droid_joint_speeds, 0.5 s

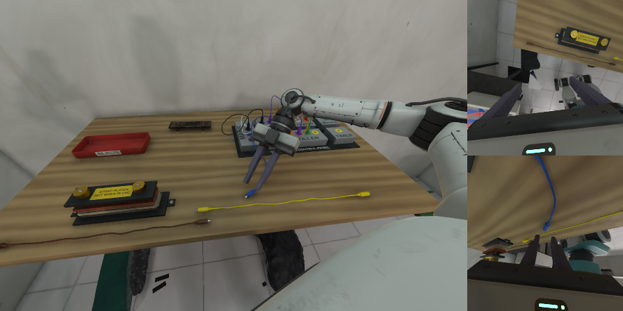R joints 83 68 -90 94 -48 83 88, 390 -239 55, -27 65 -71, -92 -39 0, 30. L joints -19 136 36 92 134 -96 27, 411 326 287, 0 0 -100, 0 -100 0, 128. Torso joints 322. Base. Head -29 42. Camera 144 -40 438, 66 -36 -66, -48 -88 0

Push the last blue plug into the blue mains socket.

[-0.10, -0.03, -0.12, -0.05, -0.01, -0.15, -0.17, 0.77, 0.00, 0.00, 0.00, 0.01, 0.00, 0.00, 0.00, 0.00, 0.002, 0.000, 0.000, 0.000, 0.00, 0.00]
